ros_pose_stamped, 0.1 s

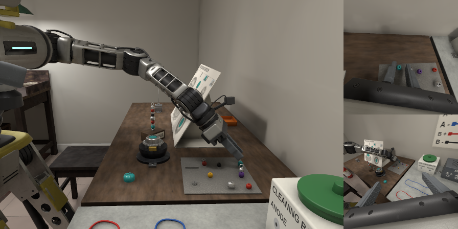R 321 -336 313, 66 65 -38, 73 -68 9, 110. L 683 69 46, 69 -10 -72, -14 -99 0, 25. Base. Camera 544 -606 346, -8 96 -27, 100 8 0
right_pose: {position: {x: 0.3213, y: -0.3365, z: 0.3133}, orientation: {x: -0.753, y: -0.353, z: -0.523, w: 0.187}}
right_gripper: {position: 0.1100}
left_pose: {position: {x: 0.6832, y: 0.0695, z: 0.0462}, orientation: {x: 0.924, y: -0.067, z: 0.376, w: 0.027}}
left_gripper: {position: 0.0248}
base: {forward: 0.0000, left: 0.0000, turn_left: 0.000}

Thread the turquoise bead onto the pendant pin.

left_pose: {position: {x: 0.6861, y: 0.0697, z: 0.0392}, orientation: {x: 0.924, y: -0.067, z: 0.376, w: 0.027}}
base: {forward: -0.0002, left: 0.0000, turn_left: 0.000}
